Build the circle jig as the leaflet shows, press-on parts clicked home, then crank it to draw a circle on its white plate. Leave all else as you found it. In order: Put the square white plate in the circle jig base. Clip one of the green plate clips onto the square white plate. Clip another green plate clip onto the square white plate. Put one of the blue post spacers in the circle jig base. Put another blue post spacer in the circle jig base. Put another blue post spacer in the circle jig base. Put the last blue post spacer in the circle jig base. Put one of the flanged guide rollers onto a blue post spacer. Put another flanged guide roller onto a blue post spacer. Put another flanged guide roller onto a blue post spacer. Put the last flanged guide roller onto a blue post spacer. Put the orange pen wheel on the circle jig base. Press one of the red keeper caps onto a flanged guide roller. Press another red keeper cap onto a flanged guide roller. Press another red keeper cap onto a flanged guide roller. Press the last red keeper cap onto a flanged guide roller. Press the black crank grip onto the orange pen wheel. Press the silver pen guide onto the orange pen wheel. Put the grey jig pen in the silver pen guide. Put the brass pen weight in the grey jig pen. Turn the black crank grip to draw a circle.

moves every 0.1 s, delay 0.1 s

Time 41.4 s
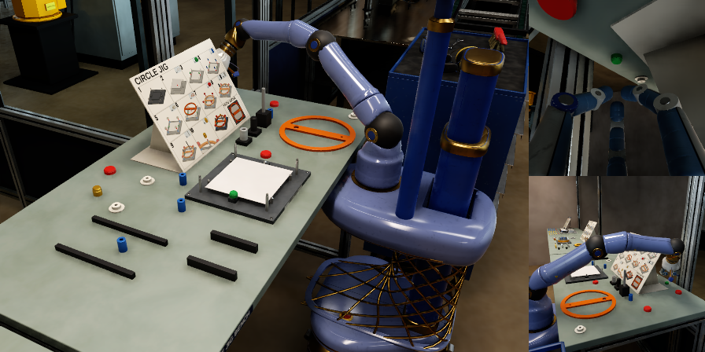C532 R443663664436568464513464408011t500486646i512507647m489507647e546618636

R476521486t500504501i496498500m505497500
R487512492t500504501i495498500m505497500
Rt500505500i495497500
Rt500502499i497498499m503498498
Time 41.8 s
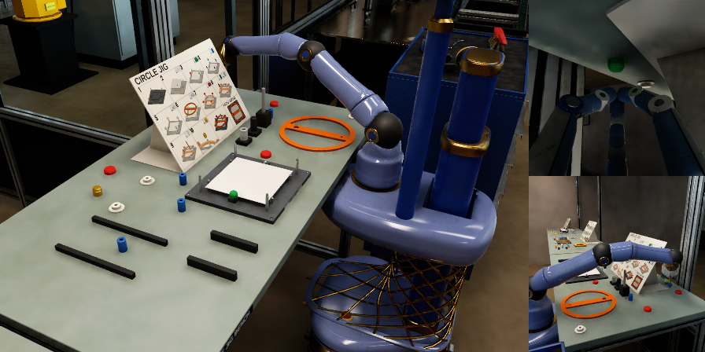C532 R433672659434565462515462409001t500491647i508505647m493504647e541625636

Rt500505497i494496496m507496496
R500501500t500506497i494496496
R499504500
R499508500t500505498i494497497m507496497
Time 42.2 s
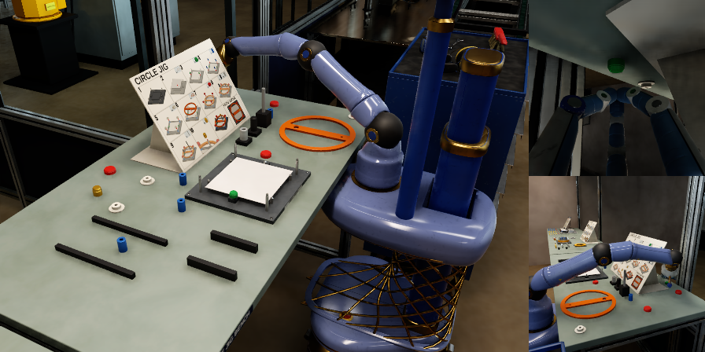C532 R433672659434564462515462409000t500492647i507503647m494503647e541625636

R499509500
R499509500
R499509500m507496496
R499509500
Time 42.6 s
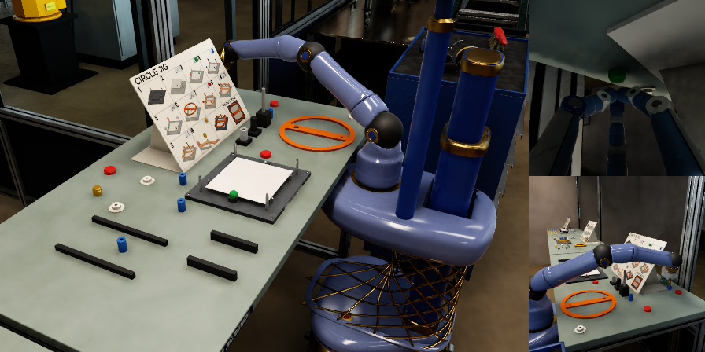C532 R432676659434564462515462409000t500492647i507504647m494503648e540626637

R500505500
Rt500505497i493496496m508495495
R500503500500500500500t500508496i490494494m511493493
hold
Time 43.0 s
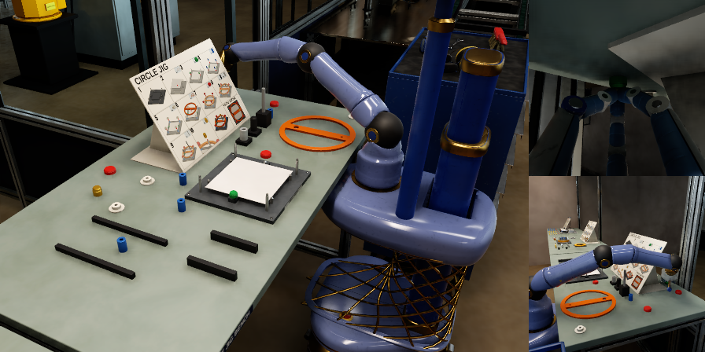C532 R432678659433564462515462409000t500493647i507504647m494504648e540627637

R501502501
R503502505500501499500
R506502511500502499500
R509502517500503500500
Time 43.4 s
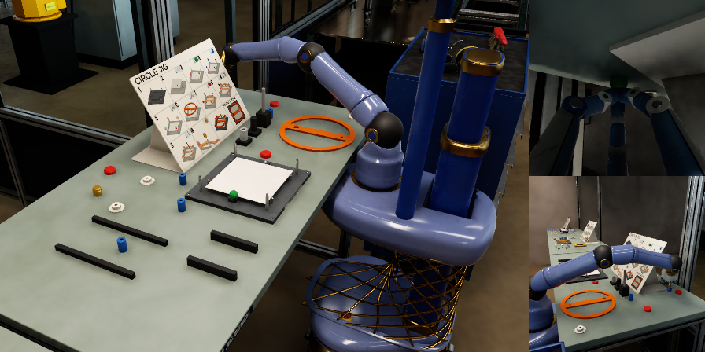C532 R433678660433564462515462409000t500494646i506504647m495504648e541627637

R510502520500504500500
R511502522500504499500
R512502521500504499500
R514502521500504500500
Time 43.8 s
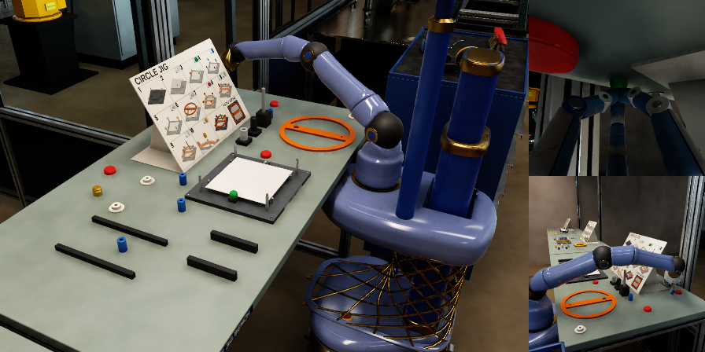C532 R437678668431564466510462408000t500494646i506504647m495504648e543627640

R515502519500504500500
R519502511500504500500
R523502502501504499500
R525502499
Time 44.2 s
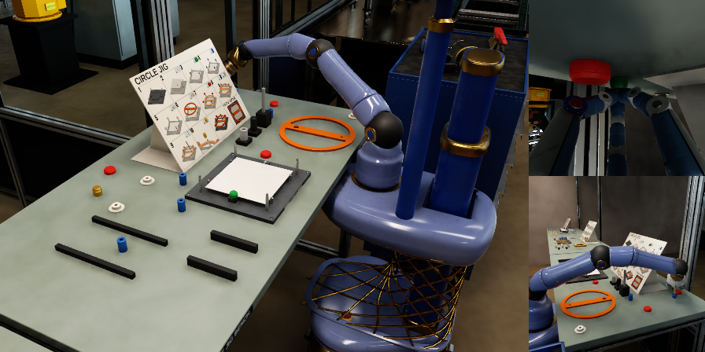C532 R443678675429563470505461408000t500494646i506504647m495504648e549624642

R525502499500502499500
R525502500
R526502501
R525502503500500499500
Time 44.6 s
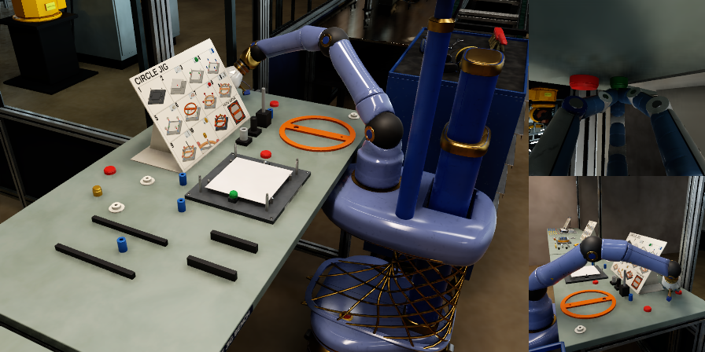C532 R454678674428564473501462408000t500494646i506504647m495504648e559615641

R525502504
R525502505500501499500
R525502505
R524502505e512492498
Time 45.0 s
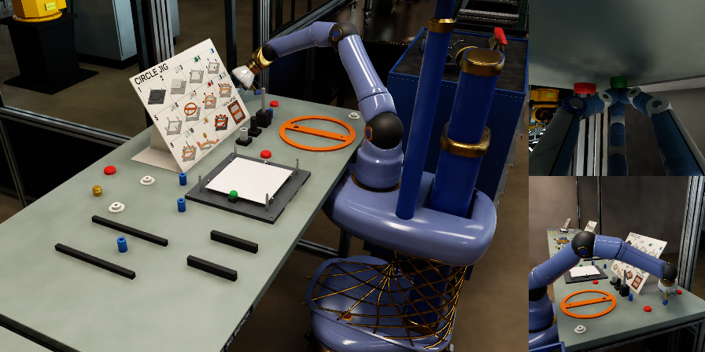C532 R465678676428564474500462407000t500494646i506504647m495504648e567610641

R524502505e511493498
R522502505
R518502504
R511502502
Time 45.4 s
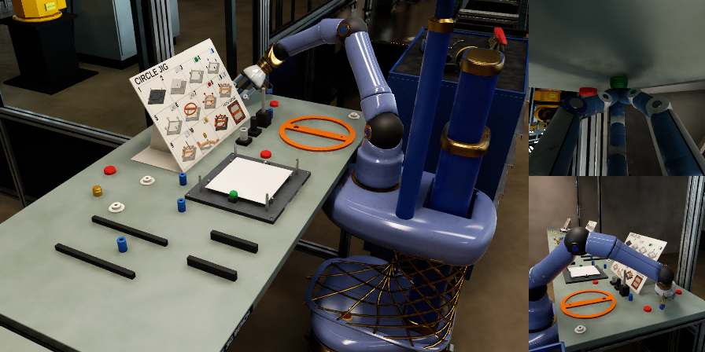C532 R475678678428564474500462407000t500494646i506504647m495504648e572607640

hold
hold
hold
R500492500501501496500t500504497i492495495m508494494
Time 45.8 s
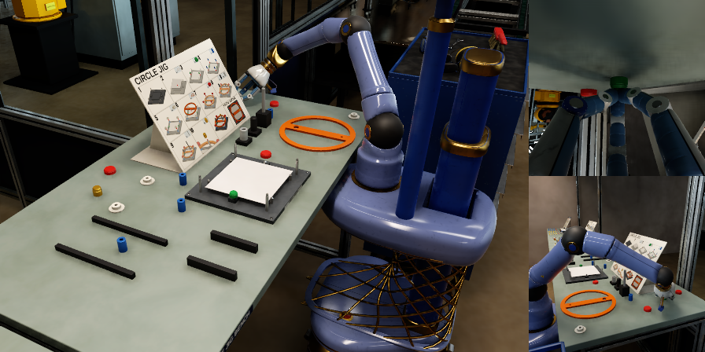C532 R477678678428564474500462407000t500494646i506504647m495504648e574606640

R499484500503501490500t500495499i501500498m499499497
R498486499506500482500t500486500i511506499m488506499
R497494499509500476500t500484501i514508500m485508500
R496496499510500472500t500487501m487508501
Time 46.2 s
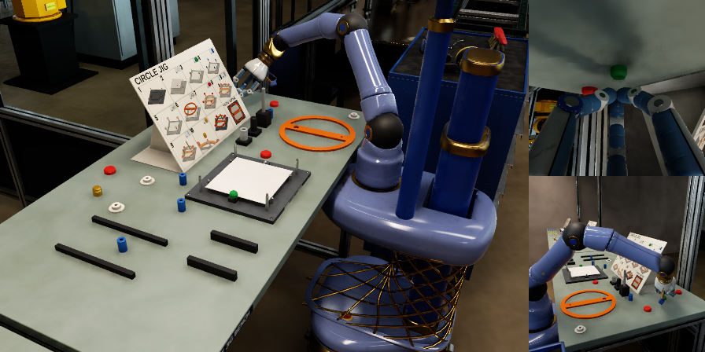C532 R478674678438575477494467406003t500489646i508504646m492504646e569603635

R497496499511500471500
R497497499511500472500
R497498499510501474500
R497499499509501478500
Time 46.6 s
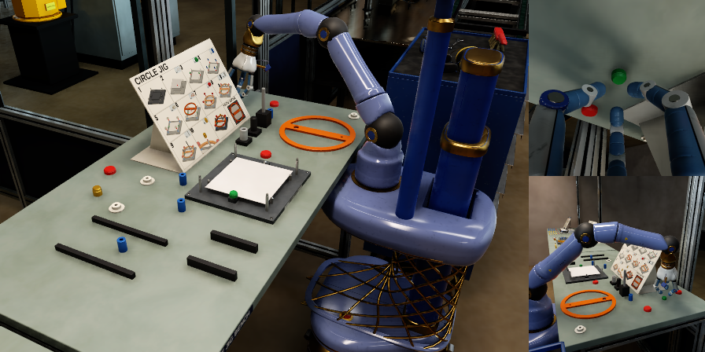C532 R477673679474596490484486402031t500476647i520511647m480512647e552606629

R497499499507500482500
R499500499504500489500
hold
hold
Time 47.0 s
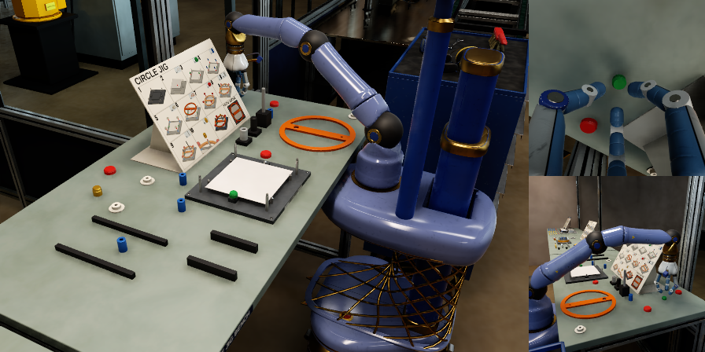C532 R477672679499600500481500402032t500476647i521512647m479512647e540614626

hold
R501510499
R502520498
R501521498
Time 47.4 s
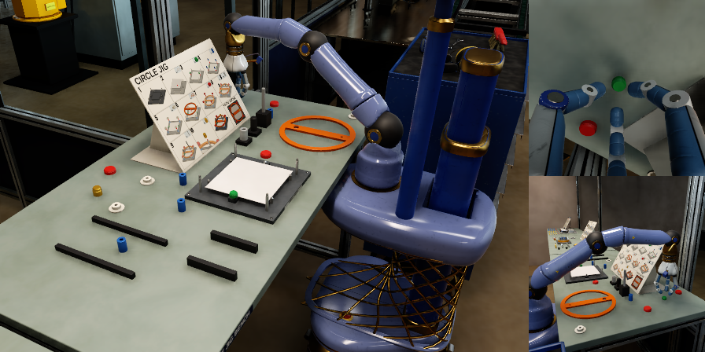C532 R477674678500600500481500402032t500476647i521512647m479512647e540614626

R500517499
R500509500
hold
Rt500505500i496498500m505497500
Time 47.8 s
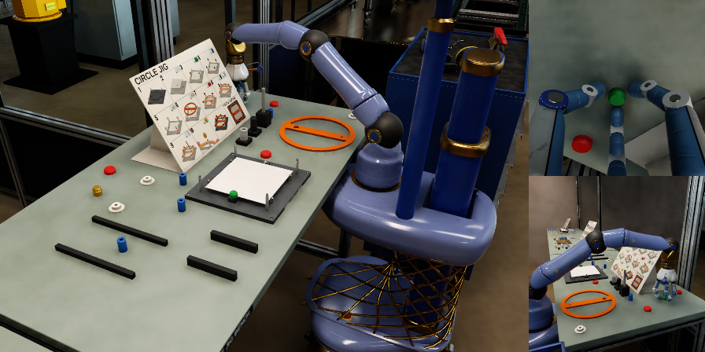C532 R478681678499600500481500402031t500476647i520512647m480512647e541614626

hold
Rt500505500i496498500
Rt500505500i496498500m505497500
Rt500505500i496498500m505497500
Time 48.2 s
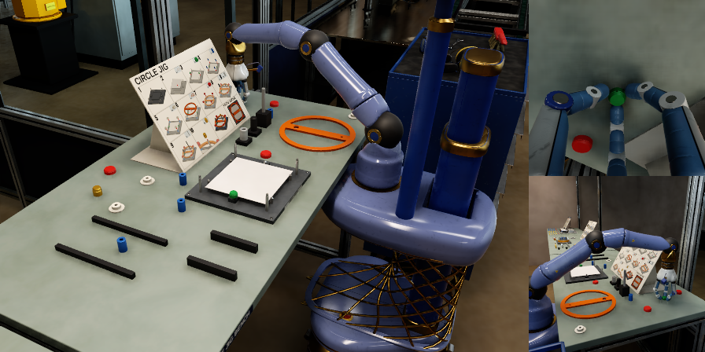C532 R478681678499600500481500402022t500481647i517510647m484509647e541614626

Rt500505500i496498500
Rt500502499i498499499m502498499
Rt500505497i493496496m507496496
Ri492496496
Ri493496496m507496496
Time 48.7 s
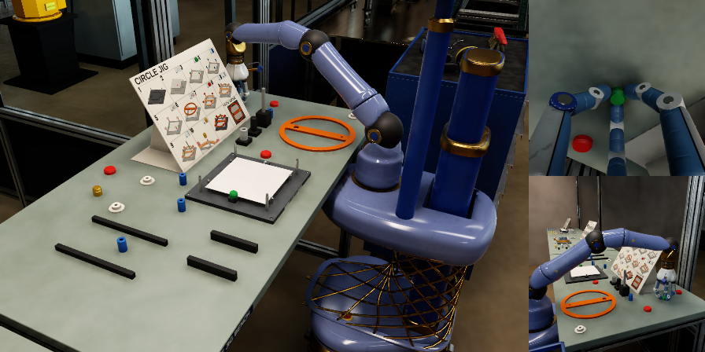C532 R478681678499600500481500402018t500483647i515509647m486508647e541614626

hold
hold
R505494498
R512487495
R523487490
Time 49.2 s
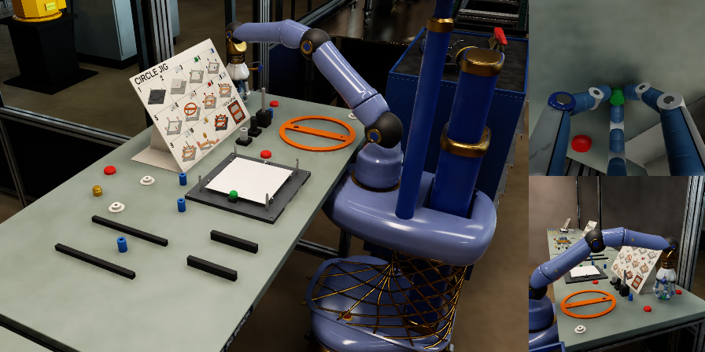C532 R479680677500600500481500402017t500484646i515509646m486508646e541613626

R534492484
R543493480
R547492478
R549492478
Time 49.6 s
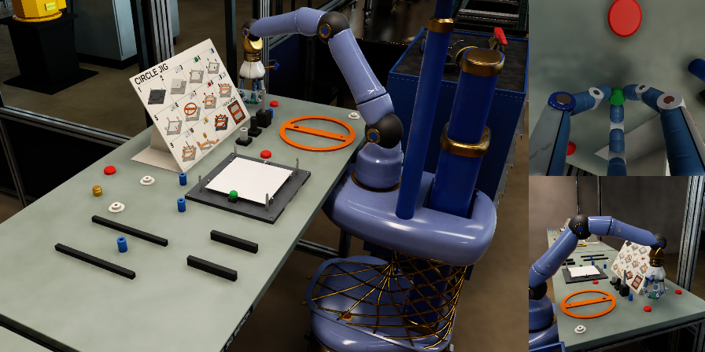C532 R495676670499600501481501402017t500484646i515508646m486508646e553598618

R549492478
R548492476
R544493471
R533494463499501499500
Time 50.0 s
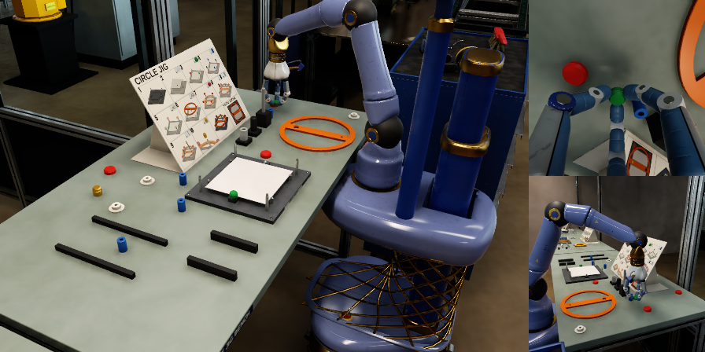C532 R516673659499600501481501402017t500484646i515508646m486508646e569586606

R520495454
R505497449
R494499447
R488499448
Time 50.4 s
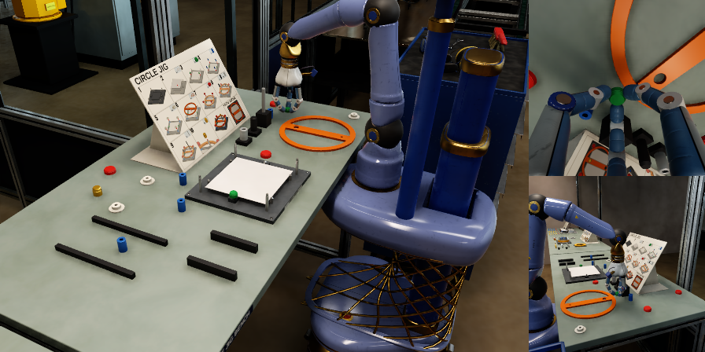C532 R522672638499600501480501402017t500484646i515508646m486508646e581580591

R487499447499500499500
R487500447
R486500447
R486499447
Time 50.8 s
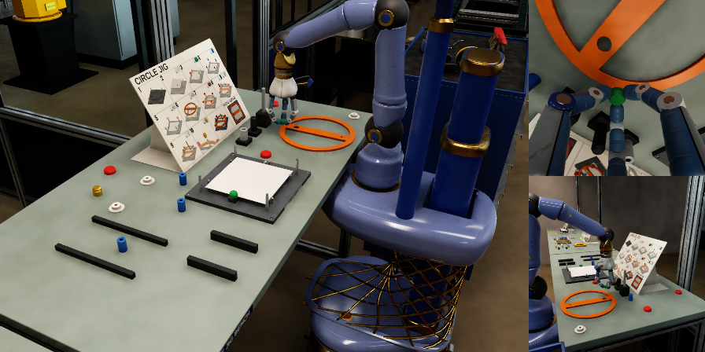C532 R517672615500600501480501402017t500484646i515508646m486508646e585579583

R486499448
R487500448
R487499447
R486499447499501500500
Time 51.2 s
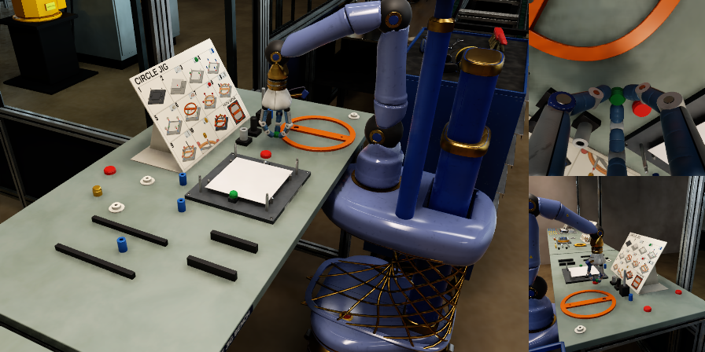C532 R511672592500600501480501402017t500484646i515508646m486508646e586579579

R486500448
R487499450499500500500
R489499454
R490499462
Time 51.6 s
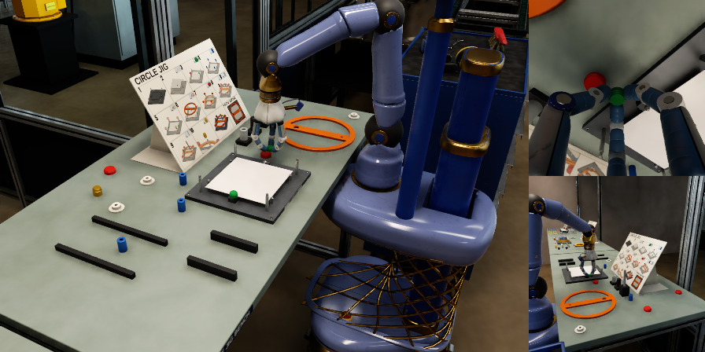C532 R505671570500600501480501402017t500484646i515508646m486508646e581579580

R492499469
R495500483
R498500495
hold
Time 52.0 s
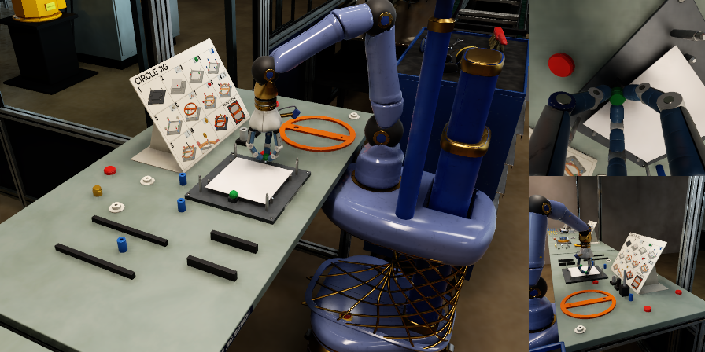C532 R503672559500600501480501402017t500484646i515508646m486508646e576580580

hold
R499501499
R498503499
R498504499
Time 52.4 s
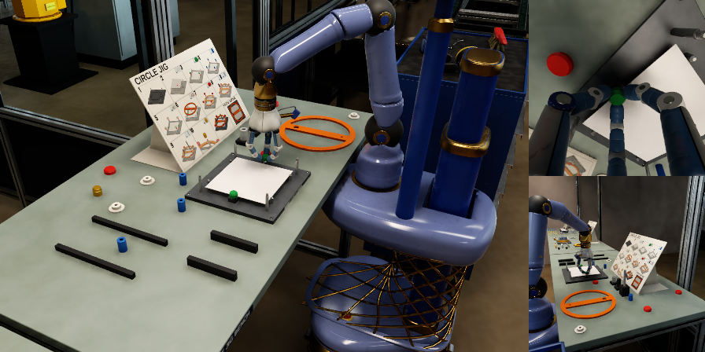C532 R502672559500600500480500402017t500484646i515508646m486508646e575580580

R500504500
R500504500
R500504500
Rt500505498i494497498
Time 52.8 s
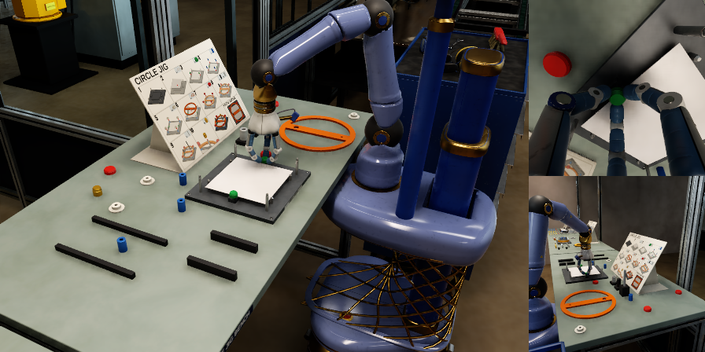C532 R502674559500600500480500402017t500484646i515508646m486508646e574581581

hold
R500500500
hold
Rt500507497i492495496m507495496
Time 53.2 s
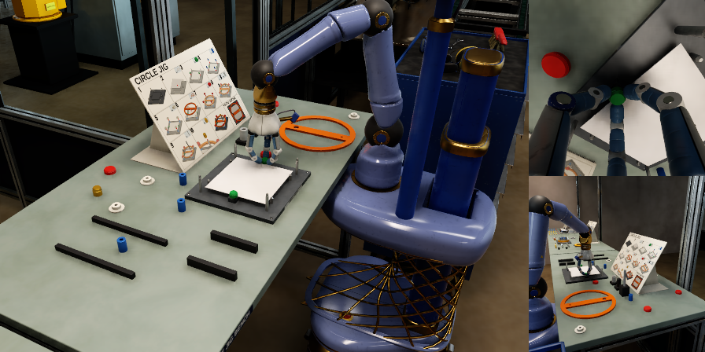C532 R502674559500600500480500402017t500484646i515509647m486508646e574581581

R500502500t500510495i488493493m512492493
R500504500i487492493
R500504500t500510495
R500505500
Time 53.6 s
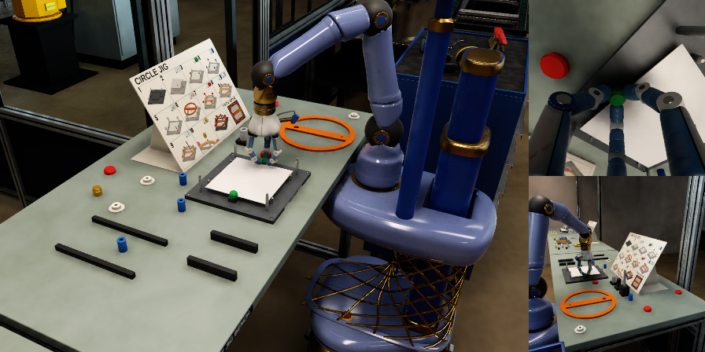C532 R502675559500600500480500402016t500484646i515508646m487508646e574581581

Ri488493494
R500505501501500500500
hold
hold
R500503501i489494495m511494495
